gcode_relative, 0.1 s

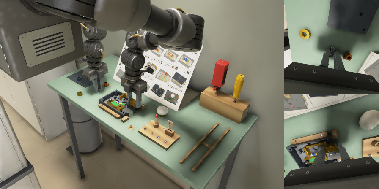R 408 -66 43, 1 0 -100, 0 -100 0, 39. L 399 173 18, 0 0 -100, 100 -1 0, 15. Base. Camera -173 -649 659, 60 56 -57, 68 -74 0

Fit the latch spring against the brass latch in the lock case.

T1 G91 G1 X0.0 Y0.0 Z0.0 A0.0 B0.0 C0.0 S0.0
T2 G91 G1 X0.0 Y0.0 Z0.0 A0.0 B0.0 C0.0 S0.0
